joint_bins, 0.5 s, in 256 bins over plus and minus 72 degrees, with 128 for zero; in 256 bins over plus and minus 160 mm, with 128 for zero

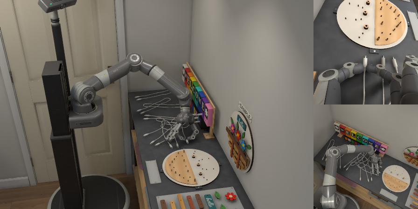R joints -34 72 -62 86 12 56 142, 662 -205 876, -7 -60 -79, -99 -3 11, 4, tips 0 -17 158, 30 114 166, 0 11 161, -30 118 163. Torso joints 764. Base. Camera 215 -1890 2144, 13 85 -50, 99 -16 -1

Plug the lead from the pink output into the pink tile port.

128 126 127 128 127 129 127 0 128 130 127 128 122 132 128 125 126 128 120 133 128 128 128 128
